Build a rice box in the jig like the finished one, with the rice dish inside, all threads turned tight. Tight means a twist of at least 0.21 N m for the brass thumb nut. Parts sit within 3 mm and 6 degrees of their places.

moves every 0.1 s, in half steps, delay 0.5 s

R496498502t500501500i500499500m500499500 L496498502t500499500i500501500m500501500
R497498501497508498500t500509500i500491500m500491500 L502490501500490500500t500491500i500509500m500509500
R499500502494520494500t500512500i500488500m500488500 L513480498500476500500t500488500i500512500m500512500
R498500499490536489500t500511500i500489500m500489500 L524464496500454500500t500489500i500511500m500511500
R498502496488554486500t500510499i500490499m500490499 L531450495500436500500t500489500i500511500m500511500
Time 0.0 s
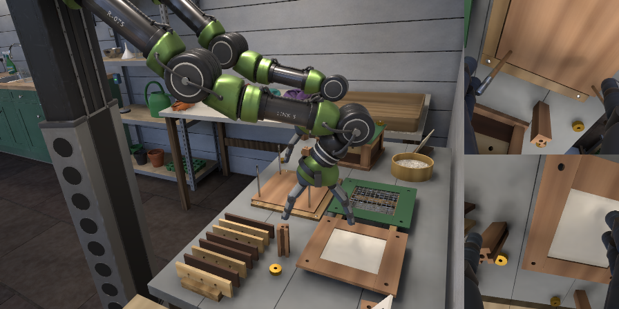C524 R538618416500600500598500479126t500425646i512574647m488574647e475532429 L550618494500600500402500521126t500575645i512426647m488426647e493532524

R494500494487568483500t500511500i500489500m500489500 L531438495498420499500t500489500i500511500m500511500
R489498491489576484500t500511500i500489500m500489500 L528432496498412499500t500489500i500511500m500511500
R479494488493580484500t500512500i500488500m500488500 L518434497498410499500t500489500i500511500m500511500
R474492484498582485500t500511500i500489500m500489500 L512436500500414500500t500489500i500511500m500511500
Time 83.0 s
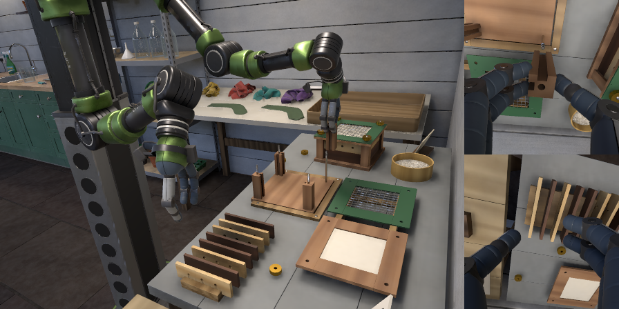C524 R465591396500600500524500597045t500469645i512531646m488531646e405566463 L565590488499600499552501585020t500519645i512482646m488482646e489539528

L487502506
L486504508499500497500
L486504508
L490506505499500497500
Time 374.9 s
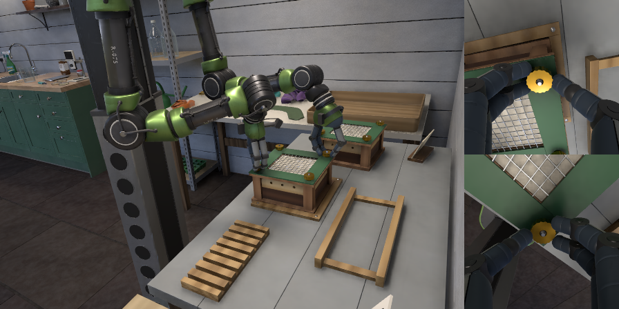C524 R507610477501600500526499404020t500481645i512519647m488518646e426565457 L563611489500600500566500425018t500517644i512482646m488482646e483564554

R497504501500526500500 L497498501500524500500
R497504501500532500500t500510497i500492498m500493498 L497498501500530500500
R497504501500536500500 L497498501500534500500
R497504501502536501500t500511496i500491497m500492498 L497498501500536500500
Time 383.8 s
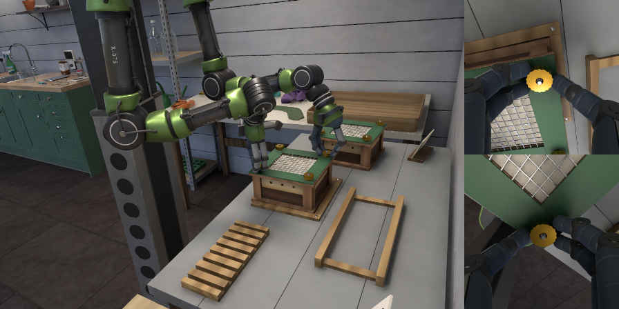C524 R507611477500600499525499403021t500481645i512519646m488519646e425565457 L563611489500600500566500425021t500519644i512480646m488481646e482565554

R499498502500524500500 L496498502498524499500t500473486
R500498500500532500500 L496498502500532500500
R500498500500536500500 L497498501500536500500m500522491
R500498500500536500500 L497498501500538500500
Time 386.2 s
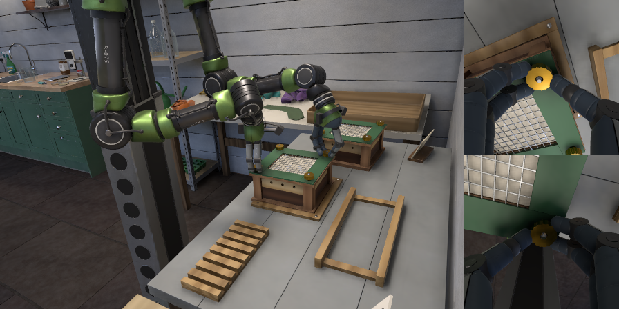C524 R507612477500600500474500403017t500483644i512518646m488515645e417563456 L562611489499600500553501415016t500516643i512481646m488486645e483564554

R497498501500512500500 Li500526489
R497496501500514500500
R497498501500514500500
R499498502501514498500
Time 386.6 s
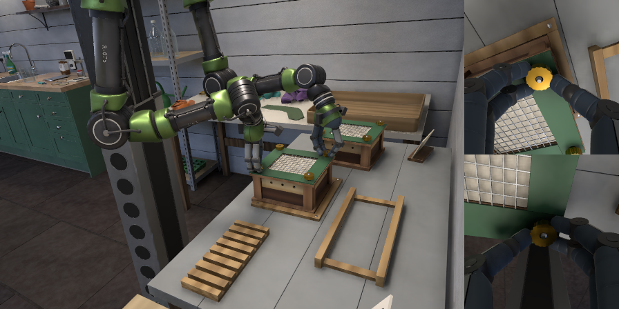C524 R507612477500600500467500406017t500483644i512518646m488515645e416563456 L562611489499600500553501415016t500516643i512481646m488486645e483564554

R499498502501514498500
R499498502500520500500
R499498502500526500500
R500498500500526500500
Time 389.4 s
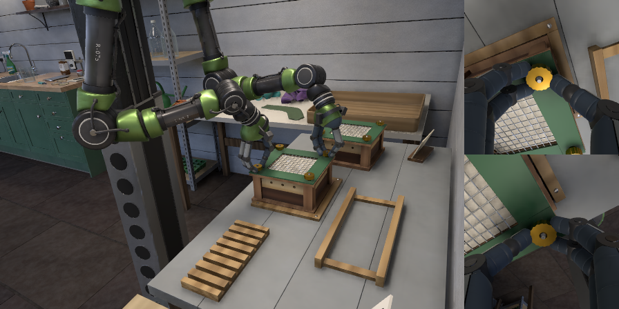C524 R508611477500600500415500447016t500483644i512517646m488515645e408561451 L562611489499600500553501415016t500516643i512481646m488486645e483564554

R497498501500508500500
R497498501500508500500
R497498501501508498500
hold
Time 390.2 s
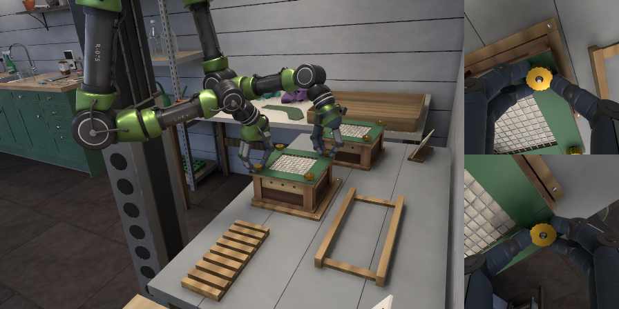C524 R508611477500600500411500455016t500483644i512517646m488515645e408560450 L562611489499600500553501415016t500516643i512481646m488486645e483564554

R497496501500476500500t500499500i500501500m500501500 L501498503498508499500t500501500i500499500m500499500
R498496499500474500500t500498500i500502500m500502500 L501496503500508500500t500502500i500498500m500498500
R500496500500472500500t500498500i500503500m500503500 L501496503500508500500t500503500i500497500m500497500
R500490500500474500500t500497500i500504500m500504500 L499492502501510498500t500503500i500497500m500497500
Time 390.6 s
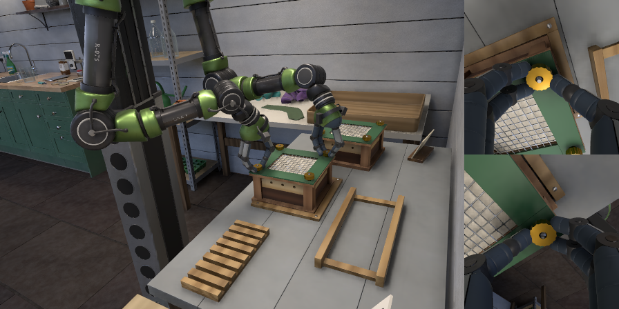C524 R508611477500600500411500455016t500483644i512517646m488515645e408560450 L562611489499600500553500415016t500517643i512481646m488485645e483564554

R499470502500482500500t500489500i500510500m500514500 L499472502t500511501i500491500m500487500
R500448500500488500500 L496450502i500493500m500485500
R505428496500490500500t500493501i500507500m500510501 L489428507500500500500m500489500
R517420487500484500500m500504501 L478422513500496500500m500496500
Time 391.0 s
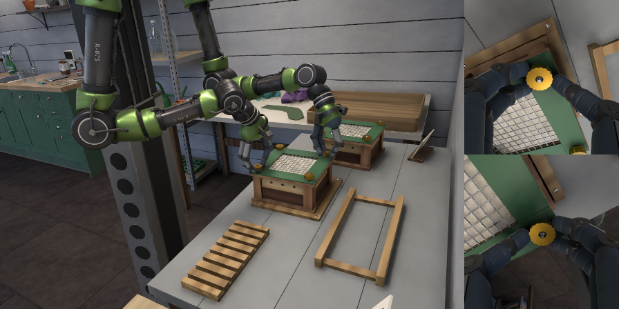C524 R507611477500600500418500442022t500479645i512520646m488517646e408561452 L562611489500600500548500413022t500520644i512478646m488482646e484564554

R541434475500470500500 L457434525500494500500t500502500
R565454462499454502500i500501500 L436454541500490500500
R591476445499434502500t500499500 L409476557500486500500t500501501
R610488433500420500500 L392492570500482500500
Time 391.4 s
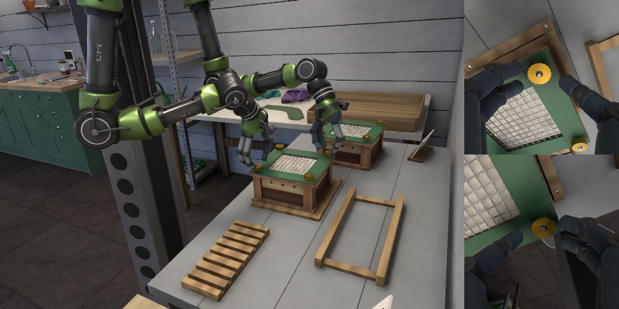C524 R508604477500600500424500435043t500469645i512529647m488529646e410561453 L562604489500600500546500411042t500529645i512471646m488469646e484564553

R616496428500416500500 L383502574500480500500
R609502432501420498500 L388508570500480500500
R586520447500436500500 L408522556500484500500
R562540460500452500500 L430540542502488501500
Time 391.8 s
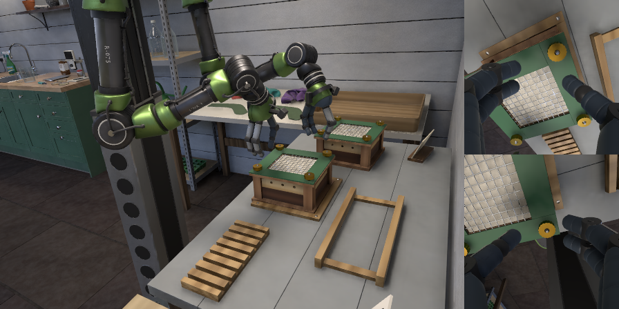C524 R517595471500600500442500419045t500469646i512530647m488531647e425565457 L553595495501600500550499414045t500531645i512470646m488469646e477565559

R535558477498472499500 L456554527
R517560487498486499500 L475558515
R505544496 L489542507
hold
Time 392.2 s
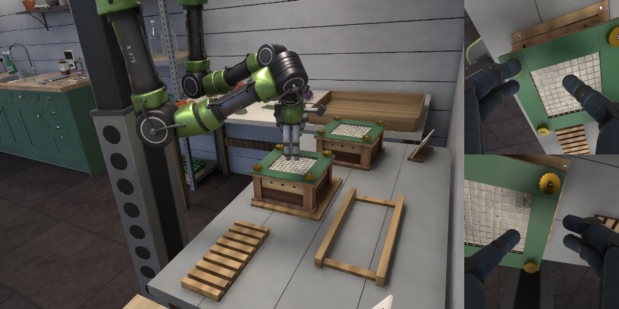C524 R536596460500600500484500401045t500468646i512530647m488531647e452565455 L535597507501600499560499420045t500532646i512470646m488469646e458564573

hold
hold
R497500501
hold
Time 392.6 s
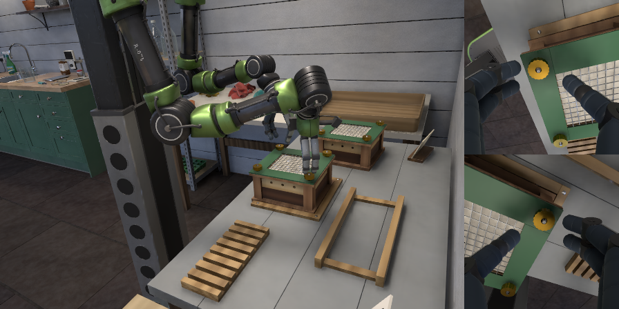C524 R541605456499600500497500400045t500468646i512530647m488531647e457564454 L529605510501600500562500422045t500532646i512470646m488469646e452562579

hold
hold
L500500500
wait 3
R500506500501490498500t500504500i500496500m500495500 L498510499497500501500t500495500i500503501m500503501
R500514500501482498500t500512500i500488500m500488500 L496520500t500487500i500511501m500511501
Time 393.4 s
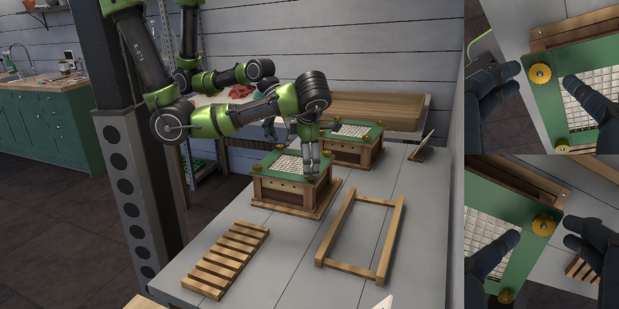C524 R541606456500600500497500400045t500468646i512530647m488531647e457564454 L529606510501600500562500421045t500532646i512470646m488469646e452562579

R500524500501482498500t500512500i500488500m500487500 L496526500i500511500m500511500
R500528500500486500500t500512500i500488500m500488500 L496524500t500489500i500513500m500513500
Rt500508497i500494498m500493498 L498516499i500506500m500506500
R499510502500498500500t500518492i500486495m500486494 Lt500499500i500501500m500502500
Rt500526486i500479491m500479490 L498504499500502500500t500489495i500509496m500508497
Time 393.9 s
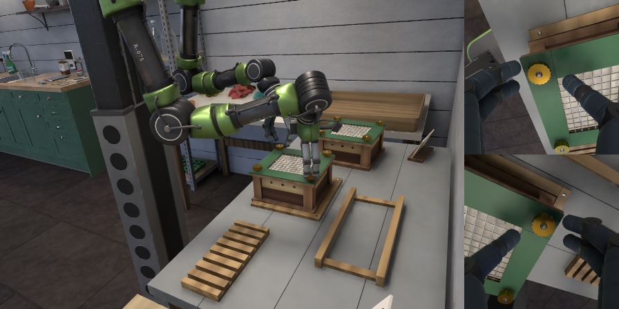C524 R541607456500600500500500400042t500470646i512529647m488529647e457564454 L529607510500600500562500422041t500529646i512471647m488470647e451562579

Rt500527485i500477490m500477490 Lt500479490i500516493m500515494
R497502501500502500500t500527486i500476490m500477490 Lt500476488i500519492m500518492
L497500501500502500500t500479490i500518493m500516493
R497500501500508500500 L497498501500508500500t500481492i500517494m500515495
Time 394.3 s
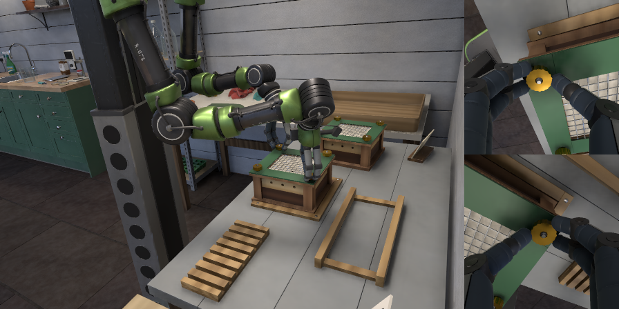C524 R541611456500600500507500400020t500482645i512519646m488518647e458563454 L529611510500600499562499421021t500518646i512481648m488480647e451562579

R497500501502516501500 L497498501500516500500t500480491i500518493m500515494
R498500499502524501500 L497498501500524500500m500516494
R498500499501530498500 L497500501500530500500
R497500501501534498500 L497500501498534499500
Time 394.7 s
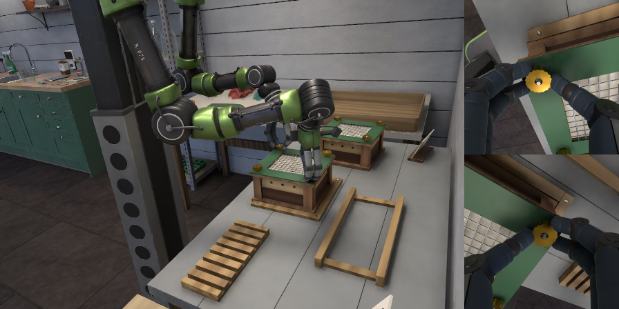C524 R541611456500600500507500400017t500484643i512518646m488517646e458563454 L529611510500600499561500421017t500516645i512482646m488482646e451562579

R497500501501536498500 L497498501498536499500
R497500501502536501500 L497498501500536500500t500478490i500519493m500517494
R497500501502536501500 L497498501500536500500t500479490i500518493m500516494
R497500501500536500500 L499498502500536500500i500519493m500517494
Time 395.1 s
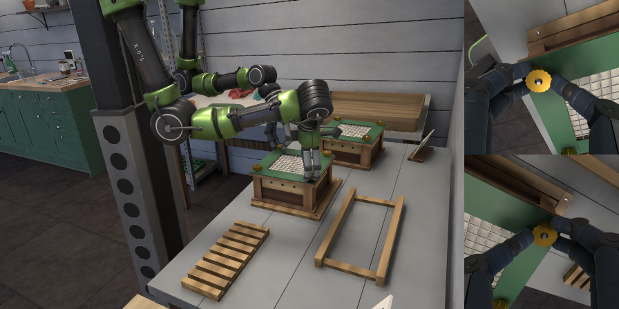C524 R542611456500600500497500400017t500484644i512518646m488517646e456564454 L529611510500600500553500415018t500516645i512482646m488482646e451562578

R497500501500536500500 L499498502498536499500
R497500501500536500500 L499498502498536499500
R498500499500536500500 L498500499500536500500t500476488i500521491m500519492
R498500499501536498500 L500500500500536500500t500473486i500523490m500521491
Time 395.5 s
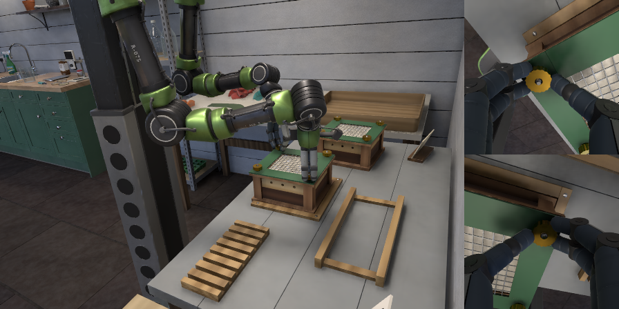C524 R542611456500600500477500403017t500484644i512518646m488517646e452564455 L529611510500600500535500406017t500516645i512482646m488482646e452563576

R497500501501536498500 L500498500500536500500t500472485i500524489m500522490
R497500501501536498500 L499498502500536500500
R498500499500536500500 L500498500500538500500
R498500499500536500500 L500498500500536500500
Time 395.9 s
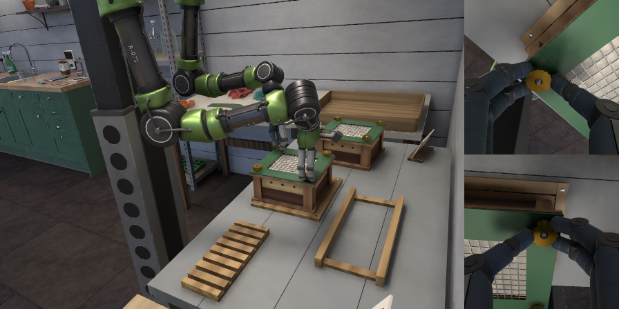C524 R542611456500600500459500409017t500484644i512518646m488517646e450565455 L529611510500600499516499401017t500516645i512482646m488482646e453563574

R500500500500536500500 L500498500498536499500
R500500500501536498500 L500498500498536499500
R498500499501536498500 L500498500498536499500
R497500501501536498500 L500498500500536500500
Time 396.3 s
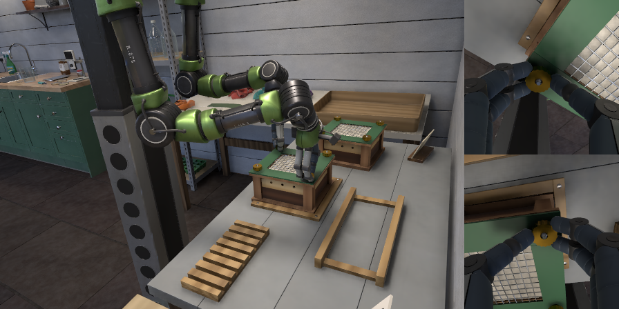C524 R542611456500600500439500421017t500484644i512518646m488517646e446565456 L528611510500600500492500400017t500516645i512482646m488482646e456564571

R497500501500536500500 L500498500500536500500
R497500501500536500500 L500498500501536498500
R497500501500536500500 L500498500501536498500
R497500501501536498500 L500498500500534500500
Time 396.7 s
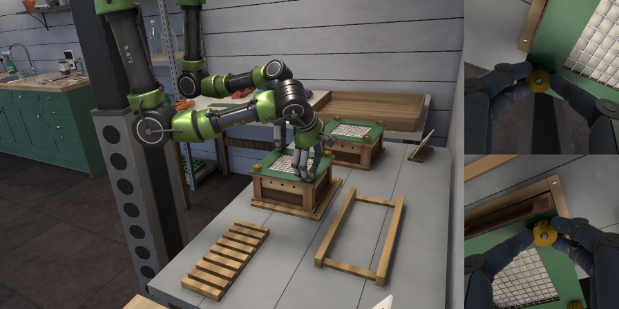C524 R542611456500600500423500436017t500484644i512518646m488517646e443565457 L528611510500600499471499404017t500516645i512482646m488482646e459565569

R497500501501534498500 L500498500500532500500
R497500501501532498500 L500498500500526500500
R497500501500530500500t500526487i500476489m500476489 L500498500500522500500
R497500501500526500500 Lt500471484i500525489m500523490
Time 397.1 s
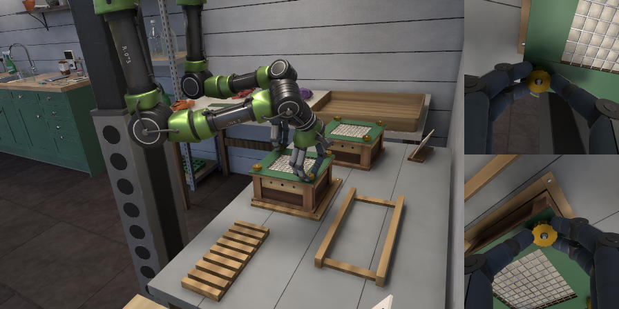C524 R542611456500600500412500453017t500484644i512518646m488517646e441566457 L528611510500600499452499412017t500516645i512482646m488482646e462565568

R499500502500522500500
hold
hold
hold
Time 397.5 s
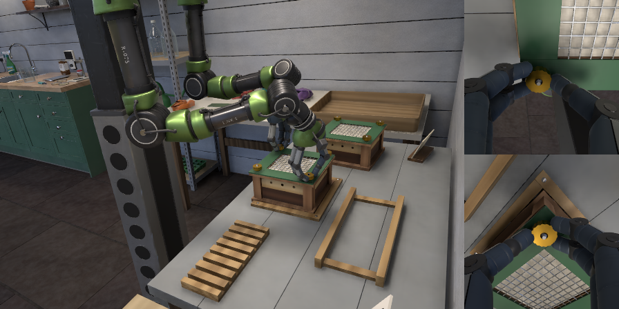C524 R542611456500600500404501472017t500484644i512518646m488517646e439566457 L528611510500600500437500422017t500516645i512482646m488482646e465565566

hold
R499500502500496500500t500520491i500482493m500482493 L501498498498496499500t500478489i500519492m500518493
R499500502501490498500t500507498i500494498m500494498 L501498498498492499500t500492497i500507498m500506498
R499500502501486498500t500499500i500501500m500501500 L501498498500488500500t500501500i500499500m500499500
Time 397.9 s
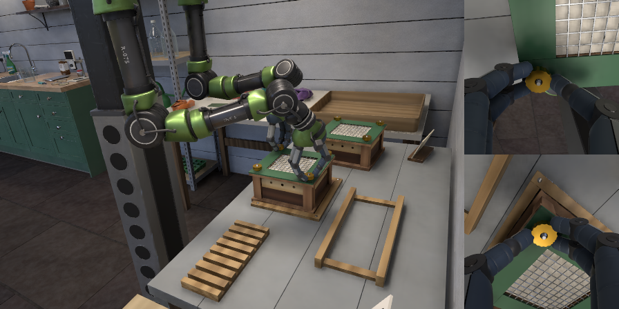C524 R542611456500600500402500483017t500483644i512517646m488517646e439566457 L528611510500600500434499425017t500516645i512482646m488482646e465565566

R499500502500484500500t500498500i500502500m500502500 L500498500500488500500t500502500i500498500m500498500
R497500501500486500500t500497500i500502500m500503500 L500498500500486500500t500503500i500497500m500497500
R497500501500484500500t500496500i500503500m500504500 L500500500500484500500t500503500i500496500m500497500
R497500501500468500500t500493500i500506500m500507500 L498500499500468500500t500508500i500494500m500493500
R497498501500446500500t500494501 L497500501500450500500t500508500m500495500
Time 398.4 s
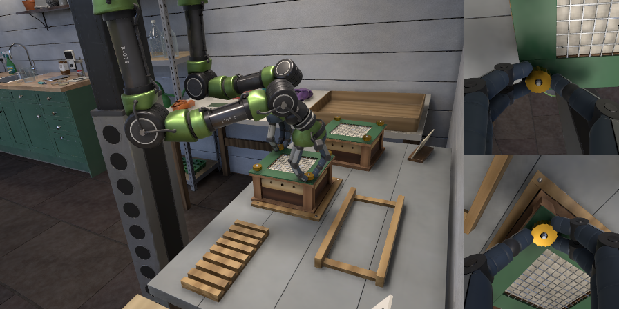C524 R542611456501600500402501479019t500482644i512519646m488518646e439566457 L528611510500600499436499423019t500517645i512481646m488481646e465565566

R497498501498420499500 L497498501500424500500t500506500m500497500
R499498502499402497500t500498501m500502501 L499498502500406500500
R499498502501390498500 L500498500500394500500
R499498502501386498500t500499500 L500500500500392500500
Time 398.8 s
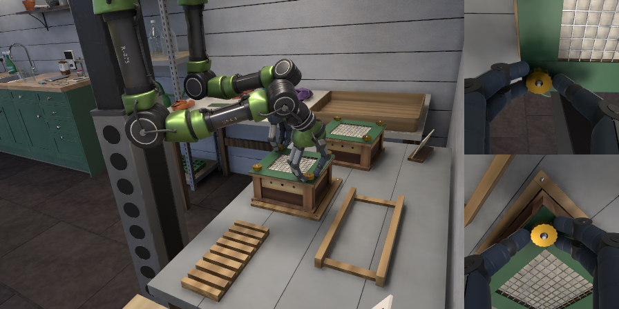C524 R542611456500600500405500468028t500477644i512523646m488523646e439566457 L529611510500600499445499417028t500522645i512477646m488477646e463565567

R499498502500390500500t500499500 L500500500498398499500
R499498502500398500500i500500501 L500498500499406497500
R497498501500414500500 L498498499499420497500
R497498501502432501500 L498498499498434499500
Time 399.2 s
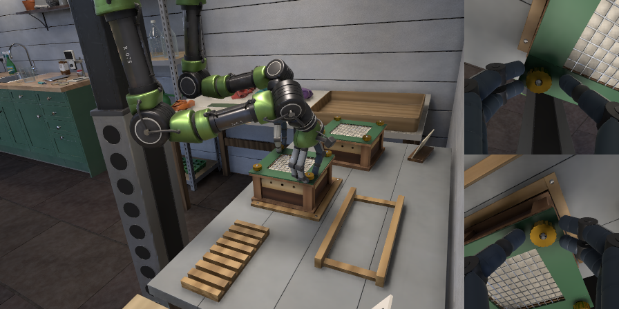C524 R542611456500600500434500425036t500473645i512526646m488527647e445565456 L529611510499600500492500400037t500528645i512474646m488474646e456564571

R497498501502456501500 L498498499498458499500
hold
hold
hold
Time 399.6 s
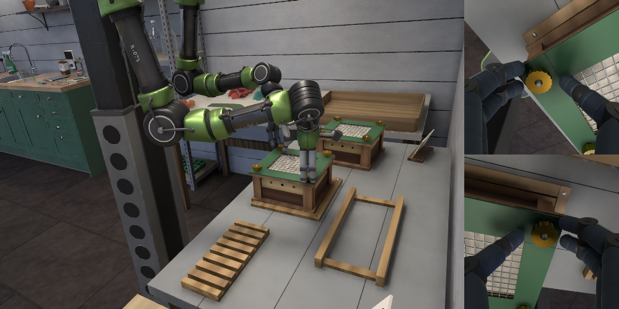C524 R542611456501600500489500401037t500473645i512527647m488527647e454564454 L529611510500600500547500412037t500528645i512474646m488474646e451562577

hold
L497500501
hold
L496500502
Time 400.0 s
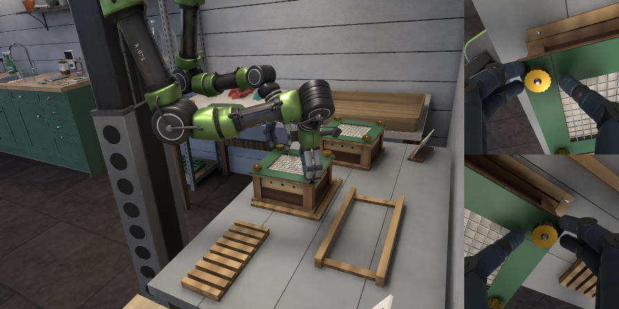C524 R541611456500600501508501400037t500473645i512527647m488527647e458563454 L529611510500600499562499422037t500528645i512474646m488474646e451562579

L496500502
hold
L497500501
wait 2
Rt500508501i500491500m500491500 Lt500493500i500508500m500508500
R496500500t500511501i500488500m500488500 Lt500489500i500511500m500512500
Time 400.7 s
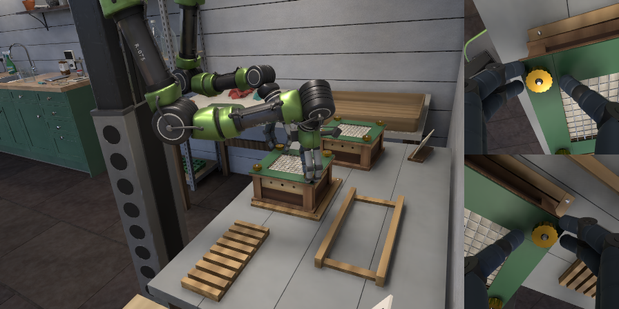C524 R541611456500600501508501400037t500473645i512527647m488527647e458563454 L529611510500600499562499422037t500528645i512474646m488474646e451562579

R496500500498502499500t500503500i500498500m500498500 L497500501500502500500t500489500i500511500
Rt500509496i500492497m500492497 Lt500494498i500505498m500505498
R497500501500502500500t500517492i500485494m500485494 Lt500486493i500512495m500511495
Rt500526487i500477491m500478491 L500500500500502500500t500475486i500521490m500519491
R499498502500502500500t500527485i500475489m500477490 Lt500473485i500522490m500520491
R499496502500504500500t500522490i500480492m500482493 L497498501500504500500t500473486i500524490m500521491
R499496502500508500500t500518492i500483493m500485494 L497496501500508500500m500522491
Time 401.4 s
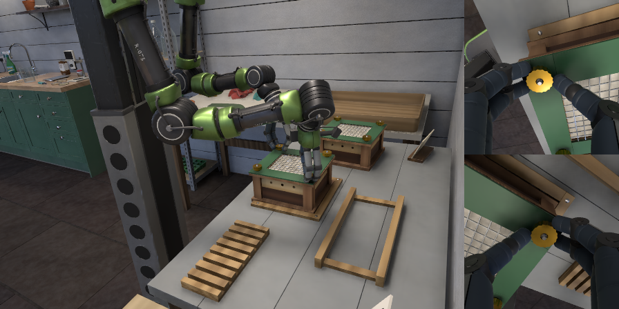C524 R541611456500600500507500400024t500480646i512520647m488520647e457563454 L529611510500600499562499421021t500519646i512481647m488482647e451562579

R499496502501516498500 L497496501500516500500
R499496502501524498500t500521490i500481492m500482493 L497496501500524500500m500521491
R499496502501530498500t500524488i500478491m500479492 L497498501498532499500
R500498500500534500500t500526486i500476489m500477490 L499498502498534499500
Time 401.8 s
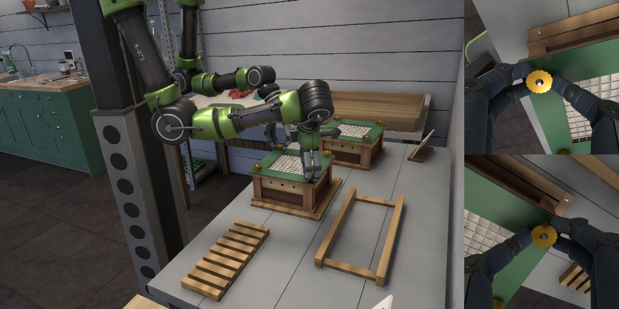C524 R541612456500600500506500400017t500483643i512518646m488517646e457564454 L529612510500600499561500421017t500517643i512482646m488484645e451562579

R500498500500534500500 L499498502498534499500
R500496500500528500500 L499498502498528499500
R499496502500522500500 L502498501500522500500i500525489m500518492
R499496502500516500500 L502498501500516500500
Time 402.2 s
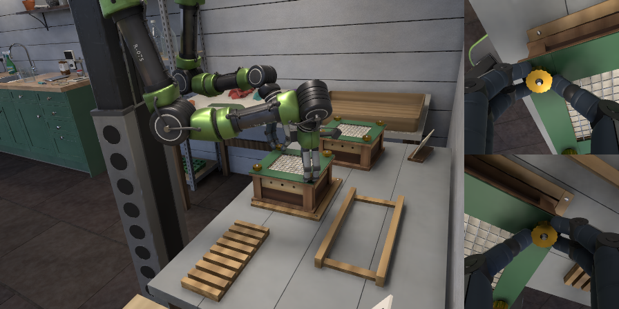C524 R541611456501600500497500400017t500483644i512518646m488517646e455564454 L529612510500600500553500415017t500517643i512481646m488485645e451562578

R498498499500514500500 L502498501500514500500
R498498499500514500500 L502498501498514499500
R500496500500514500500 L502498501499514497500
R499496502500514500500 L502498501499514497500
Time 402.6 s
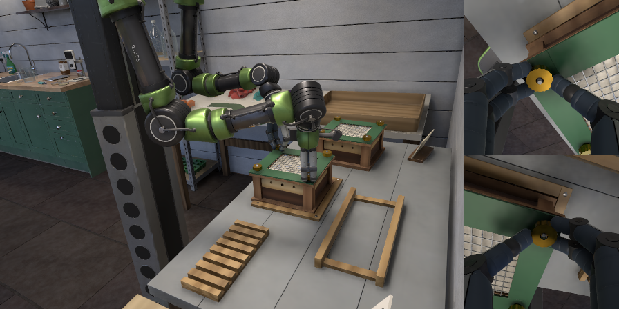C524 R541611456500600500479500402017t500483644i512517646m488517646e453564455 L528612510500600499537499407016t500517643i512481646m488486645e451563576

R499496502501514498500 L502498501500514500500
R500496500501514498500 L502498501500514500500
R499500502500498500500 L499500502500498500500
hold
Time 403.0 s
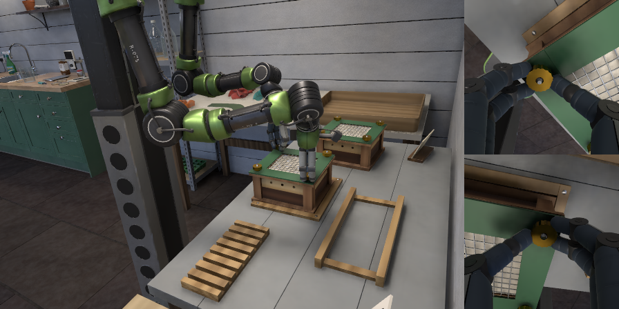C524 R541612456500600500472500404017t500483644i512517646m488516646e452565455 L528612510499600499529500404016t500517643i512481646m488486645e452563575

hold
hold
hold
L502498501500508500500t500475487i500526488
